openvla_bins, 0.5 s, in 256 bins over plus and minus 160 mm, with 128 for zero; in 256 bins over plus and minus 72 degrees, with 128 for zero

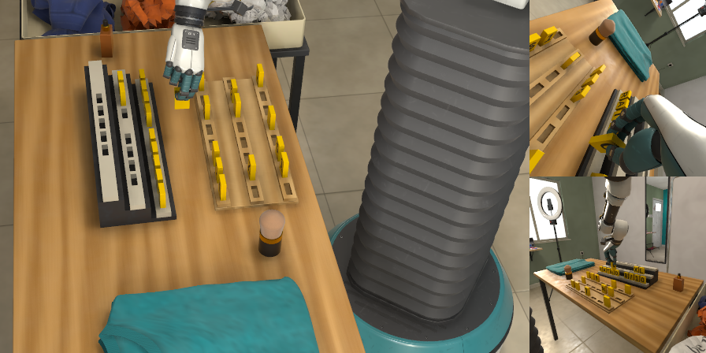R -171 -177 1829, -31 69 65, 16 71 -69, 6, tips 15 35 124, 24 57 126, 7 57 126, -10 42 56, -22 42 51. Base. Camera 1322, 6 -70 -71

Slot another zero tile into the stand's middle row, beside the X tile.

98 115 119 125 162 162 0 128 128 128 128 128 128 128 128 128 128 128 128 128 128 128 128 128 128
